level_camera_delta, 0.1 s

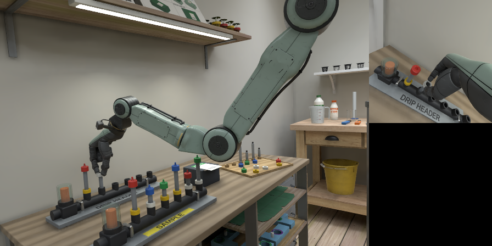R -321 243 948, -8 100 -4, -77 -4 63, 8, tips 20 38 149, 21 77 150, 8 53 76, -13 51 68. Base. Camera 378, -1 10 100, 100 6 0

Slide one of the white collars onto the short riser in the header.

R501518499500500500492t501511497i502489497m500500500r500500500 B500500500
